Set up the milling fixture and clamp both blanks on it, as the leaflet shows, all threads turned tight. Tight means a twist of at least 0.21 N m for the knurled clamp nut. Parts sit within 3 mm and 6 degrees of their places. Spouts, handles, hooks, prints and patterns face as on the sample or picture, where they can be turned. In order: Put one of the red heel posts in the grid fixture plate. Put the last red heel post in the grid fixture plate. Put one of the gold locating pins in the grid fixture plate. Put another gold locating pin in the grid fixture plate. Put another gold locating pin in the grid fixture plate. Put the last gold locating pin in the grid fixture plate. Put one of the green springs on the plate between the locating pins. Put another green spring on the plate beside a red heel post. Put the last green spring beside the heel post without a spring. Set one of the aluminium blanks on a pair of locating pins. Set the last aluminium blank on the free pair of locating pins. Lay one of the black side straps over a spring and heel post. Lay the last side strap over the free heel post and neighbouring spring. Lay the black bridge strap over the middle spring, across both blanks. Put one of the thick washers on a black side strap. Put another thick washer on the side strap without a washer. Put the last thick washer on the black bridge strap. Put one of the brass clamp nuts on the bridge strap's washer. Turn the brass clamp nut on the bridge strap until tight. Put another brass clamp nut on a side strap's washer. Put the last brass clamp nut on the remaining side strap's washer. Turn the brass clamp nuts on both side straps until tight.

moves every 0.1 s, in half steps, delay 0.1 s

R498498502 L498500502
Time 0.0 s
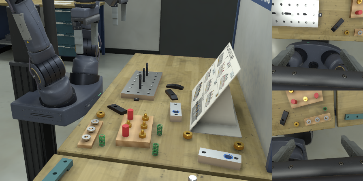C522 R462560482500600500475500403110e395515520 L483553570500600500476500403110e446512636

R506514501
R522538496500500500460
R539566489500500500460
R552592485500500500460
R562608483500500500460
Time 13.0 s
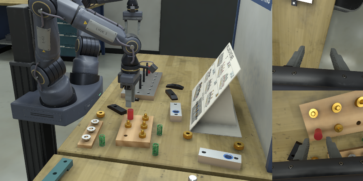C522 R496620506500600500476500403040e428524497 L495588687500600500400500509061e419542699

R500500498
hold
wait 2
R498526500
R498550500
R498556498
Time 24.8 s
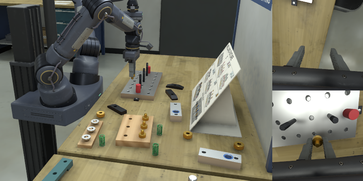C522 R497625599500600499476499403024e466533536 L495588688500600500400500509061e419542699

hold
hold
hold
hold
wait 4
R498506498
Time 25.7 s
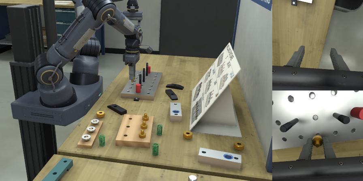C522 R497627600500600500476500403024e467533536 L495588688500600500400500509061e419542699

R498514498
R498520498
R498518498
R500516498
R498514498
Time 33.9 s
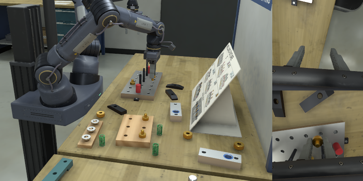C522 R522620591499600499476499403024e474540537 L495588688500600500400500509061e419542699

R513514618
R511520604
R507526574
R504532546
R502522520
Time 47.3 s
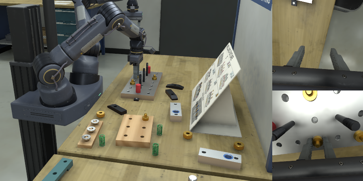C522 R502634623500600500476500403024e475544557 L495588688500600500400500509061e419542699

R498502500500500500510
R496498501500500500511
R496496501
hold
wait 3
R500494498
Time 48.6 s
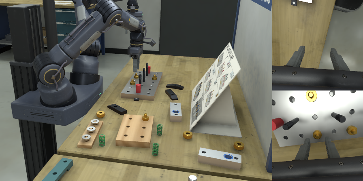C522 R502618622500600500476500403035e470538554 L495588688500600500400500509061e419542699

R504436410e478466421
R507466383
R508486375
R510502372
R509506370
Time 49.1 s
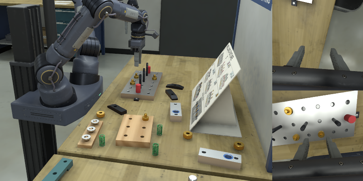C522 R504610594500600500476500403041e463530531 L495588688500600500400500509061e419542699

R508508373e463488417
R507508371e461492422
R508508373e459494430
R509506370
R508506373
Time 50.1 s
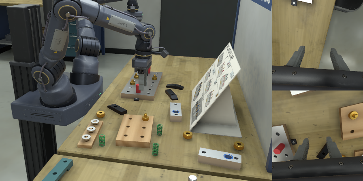C522 R509614528500600500476500403041e442527500 L495588688500600500400500509061e419542699

R507516381
R506524397
R505530424
R502532455
R498522478
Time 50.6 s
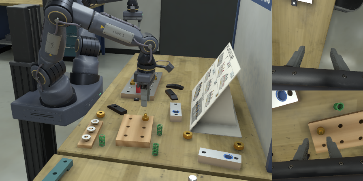C522 R511621504499600500476500403041e440531493 L495588687500600500400500509061e419542699

hold
hold
hold
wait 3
R498500502
hold
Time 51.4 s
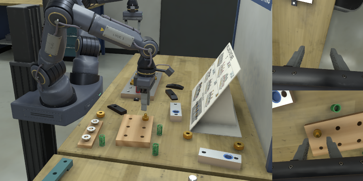C522 R511622504500600500476500403041e441531493 L495588687500600500400500509061e419542699

hold
hold
R498526500
R498552500
R498558498
R498544498500500498471
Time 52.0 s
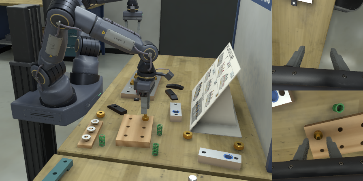C522 R511629504499600500476500403041e444534492 L495588687500600500400500509061e419542699

R498526500
R498512500
hold
hold
hold
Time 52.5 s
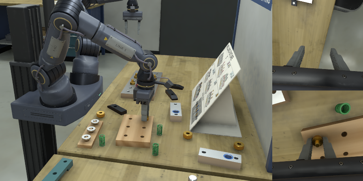C522 R511634504500600500476500403024e445535491 L495588687500600500400500509061e419542699

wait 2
R498474500
R498452511
R501446549
R508456588e511488525
R512472614e528496530
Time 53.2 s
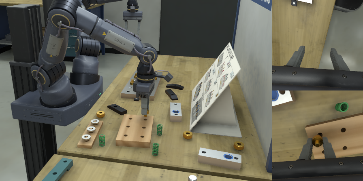C522 R511626511500600500476500403024e444531495 L495588687500600500400500509061e419542699

R511484620e539500534
R510492624
R509494620
R512496622
R512494624
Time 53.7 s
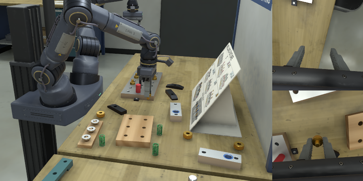C522 R515623542500600499476499403024e456532506 L495588687500600500400500509061e419542699

R510494624
R510494624e552518564
R512496622
R511500620
R510506612
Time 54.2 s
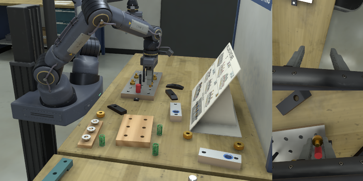C522 R519622575500600499476499403024e469536524 L495588688500600500400500509061e419542699

R508514598
R507522570
R504526542
R499518518
hold
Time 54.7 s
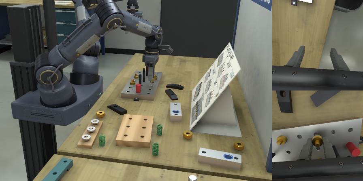C522 R521627595500600500476500403024e475541537 L495588688500600500400500509061e419542699

hold
hold
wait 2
R500498498
R499498496
hold
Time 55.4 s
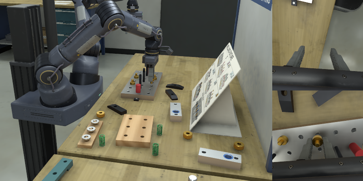C522 R521627595500600500476500403024e475541537 L495588688500600500400500509061e419542699

hold
hold
R498506500
R498514500
R498518498
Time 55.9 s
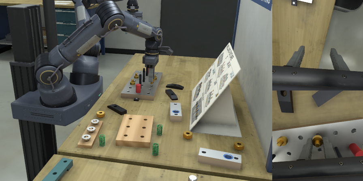C522 R521629595500600500476500403024e476542537 L495588688500600500400500509061e419542699

R498518498
R498516498
R498514498
R498512500
R498512500e509512496
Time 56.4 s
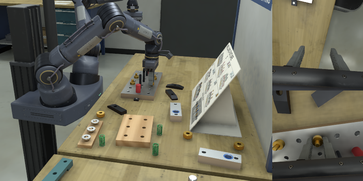C522 R521633595500600500476500403024e477543538 L495588688500600500400500509061e419542699

R498512500e509512496
R498510498e506506499
R498508498
hold
hold
R496502501500500500510
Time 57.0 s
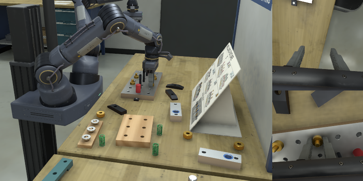C522 R521634595500600500476500403024e478544537 L495588688500600500400500509061e419542699

R496498501500500500511
hold
R498496498
hold
R498492498
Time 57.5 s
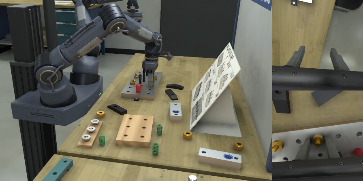C522 R521634595500600500476500403035e477544537 L495588688500600500400500509061e419542699

R498472498
R499446492
R499430460
R496430421
R496452387
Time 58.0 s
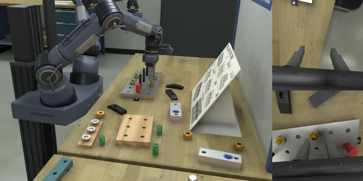C522 R521621587501600500476500403035e472538530 L495588688500600500400500509061e419542699

R495476371e456478414
R496492363e456486414
R498498362
R497500360
R496502365
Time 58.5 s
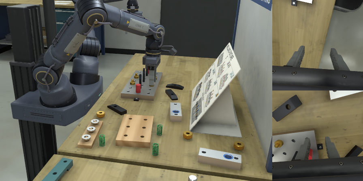C522 R520618552500600500476500403035e459533510 L495588688500600500400500509061e419542699

R496502363
R495502361
R496500363e463504450
R495500361e465508451
R496502365e470512459
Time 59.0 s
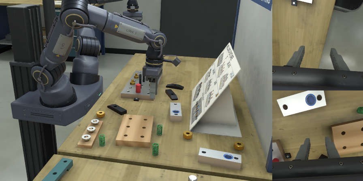C522 R519619516500600500476500403035e448533496 L495588687500600500400500509061e419542699

R496500365e477512463
R496500365e481516465
R496502363
R496504363
R497504369
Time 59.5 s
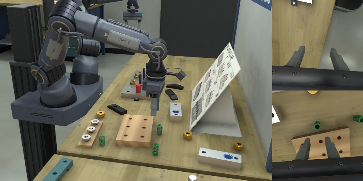C522 R519619481500600500476500403035e444538487 L495588687500600500400500509061e419542699

R496510375
R496516385
R497526417
R497532448
R498522478
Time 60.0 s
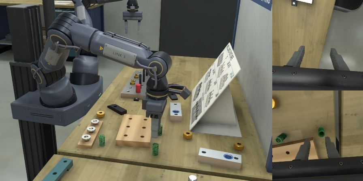C522 R518625455500600500476500403035e446547480 L495588687500600500400500509061e419542699

hold
R500498500
hold
hold
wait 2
R498498502
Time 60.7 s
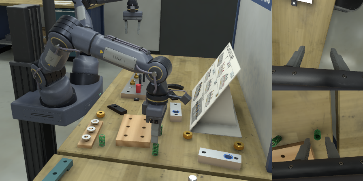C522 R518626454500600500476500403035e447547479 L495588687500600500400500509061e419542699

R499498504
hold
hold
hold
R498524500
R498548500e505522485
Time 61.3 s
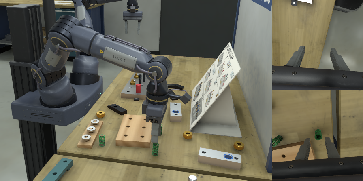C522 R518626455500600500476500403035e447548479 L495588687500600500400500509061e419542699

R498554498
R498542498500500500480
R498524500
R498510500
hold
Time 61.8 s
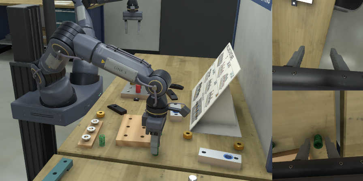C522 R518637454500600500476500403035e448552477 L495588687500600500400500509061e419542699

hold
hold
hold
hold
R498474511500500500490
R497448527
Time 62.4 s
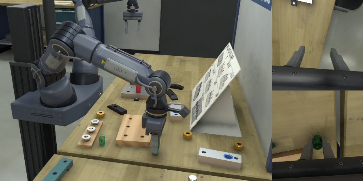C522 R518636455500600500476500403021e448551477 L495588687500600500400500509061e419542699

R495436562
R495442594
R493454619
R492466627
R493476629
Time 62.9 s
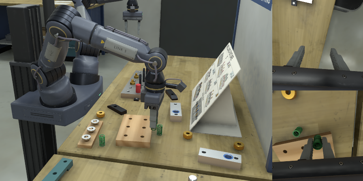C522 R517623479500600499476499403021e444538487 L495588687500600500400500509061e419542699

R493478631e498472533
R491478632e501478530
R491478632
R493478631
R493480629
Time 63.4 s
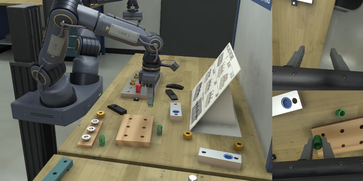C522 R516617514500600499476499403021e445531496 L495588687500600500400500509061e419542699

R492480634
R491480630
R493480629
R491480632e538500544
R491478632
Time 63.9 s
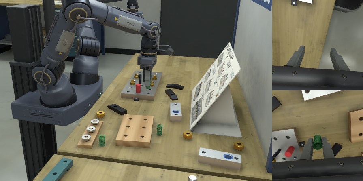C522 R514612549500600500476499403021e452529508 L495588688500600500400500509061e419542699

R493478629
R493480629
R491480632
R491480630
R490482628e539518580
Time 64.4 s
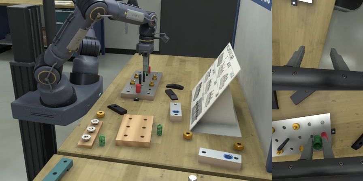C522 R512607583500600499476499403021e463530526 L495588688500600500400500509061e419542699

R491490621e537522581
R494498613e531524580
R494512582
R495522552
R498518523
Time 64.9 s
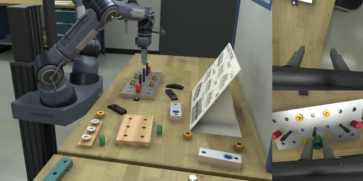C522 R511609608500600499476499403021e470536544 L495588688500600500400500509061e419542699

hold
hold
hold
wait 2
R497498496
hold
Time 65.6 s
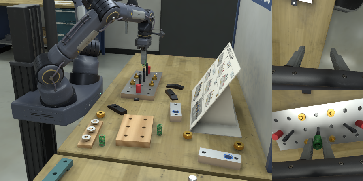C522 R511610609500600500476500403021e470536544 L495588688500600500400500509061e419542699

R497498496
hold
hold
R498506498
R498514498
R498518498
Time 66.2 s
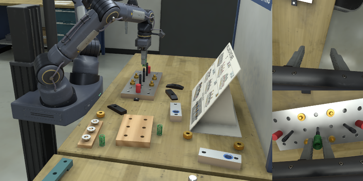C522 R511611609500600500476500403021e470536544 L495588688500600500400500509061e419542699

R498518498
R498526498
R498534498
R498536498
R498536498
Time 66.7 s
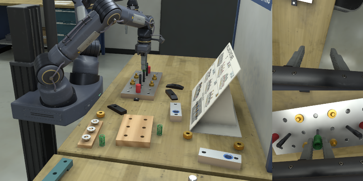C522 R511619609500600500476500403021e472538545 L495588688500600500400500509061e419542699

R498536498
R498536498
R498536498
R498534498
R498526498
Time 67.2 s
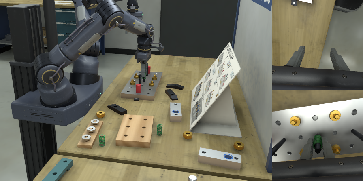C522 R511629609500600500476500403021e475541546 L495588688500600500400500509061e419542699

R498516500e510512500
R498508498
R498502498
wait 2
R498498498500500500510
R498498498500500500506
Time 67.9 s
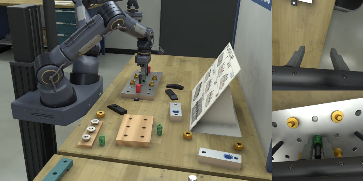C522 R511631609500600500476500403021e476543546 L495588688500600500400500509061e419542699

hold
hold
R498484498
R496456501
R495422495
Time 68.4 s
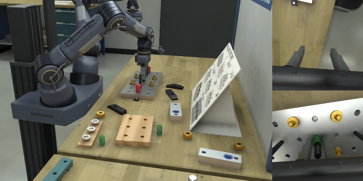C522 R511627609500600500476500403027e475541545 L495588688500600500400500509061e419542699

R493394485
R486398454500500500510
R474428411
R468466380e448460402
R464492368e443468398
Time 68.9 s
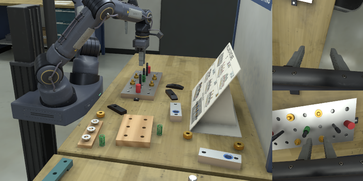C522 R507607593500600500476500403036e463530531 L495588688500600500400500509061e419542699

R463506364e434472404
R462512367e426476416
R462514367
R461514365
R462512367
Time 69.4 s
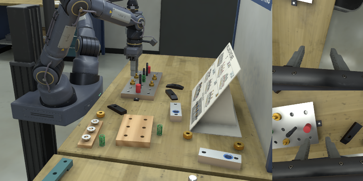C522 R498610558500600500476500403037e443524509 L495588688500600500400500509061e419542699

R463512364
R464512366
R463514364
R461514365
R462512367
